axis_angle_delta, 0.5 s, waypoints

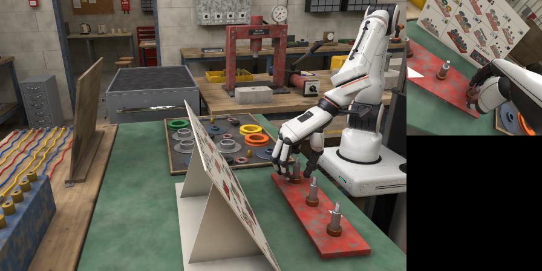R 477 321 49, 0 -1 -100, 100 -3 0, 37, tips 21 37 177, 33 96 178, 9 96 177, -14 58 89, -30 55 81. Base. Camera 854 1090 501, -12 -92 -37, -99 14 -3

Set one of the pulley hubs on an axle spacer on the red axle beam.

position: 0.9 -2.2 9.3; gripper: 5.9; thumb: 0.0 -1.3 0.0; index: 0.0 1.3 0.0; middle: 0.0 1.3 0.0; ring: 0.0 -0.1 0.5; little: 0.0 0.1 0.3
base: 0.0 0.0 0.0
